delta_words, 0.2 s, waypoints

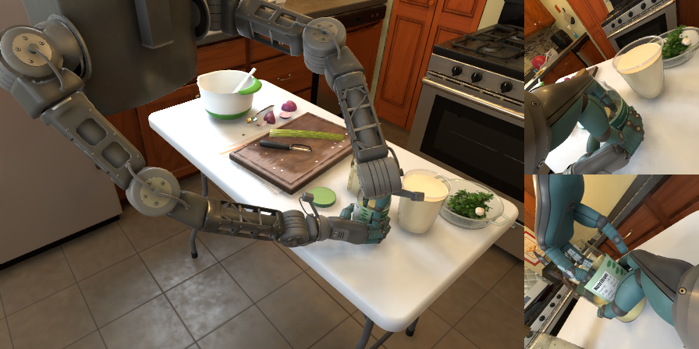R 286 687 745, 69 13 71, 72 1 -70, 72, tips 16 4 124, 21 90 125, 4 91 125, -12 93 122. L 285 641 713, 6 99 9, -29 10 -95, 48, tips 16 -4 124, 21 -58 125, 4 -76 125, -13 -57 122. Base. Camera 1517, 0 60 80, 100 0 0

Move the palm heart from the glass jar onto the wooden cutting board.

R near 2 tipaway 0 close 15t504556484i499467495m500481497r501491500 L right 2 up 9 away 5 tipaway 6 tipright 2 open 1t500500500i500501500m500497500r500500500 B500500500
